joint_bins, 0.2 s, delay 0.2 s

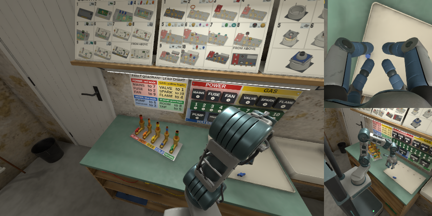R joints -22 67 -1 124 0 57 -17, 418 -142 136, 0 1 -100, 88 -47 -1, 30, tips 0 -25 158, 24 0 157, 0 24 157, -24 0 157. Torso joints 549. Base. Camera 25 179 735, 78 15 -61, 19 -98 0

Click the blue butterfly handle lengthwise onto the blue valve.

126 143 153 123 128 107 121 48 128 128 128 128 128 128 128 128 128 128 128 128 128 128 128 128
